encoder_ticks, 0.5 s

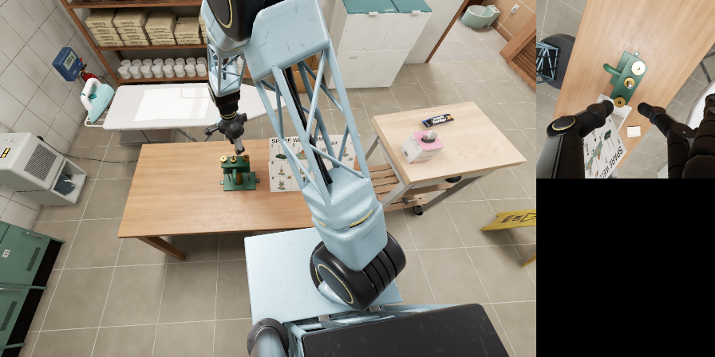R joints -30 36 -7 113 8 31 -2, 610 244 1121, 1 0 -100, 95 33 1, 40, tips 0 -32 176, 30 124 157, 0 31 178, -30 124 157. Torso joints 748. Base. Camera 5 194 1882, 49 -7 -87, -15 -99 0
1707,2453,1964,3338,2137,2402,2029,40,0,-32,176,30,124,157,0,31,178,-30,124,157,748,0,0,2048

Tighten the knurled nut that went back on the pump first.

1780,2467,2016,3360,2086,2363,1865,40,0,-32,175,30,124,158,0,30,178,-30,124,157,748,0,0,2048
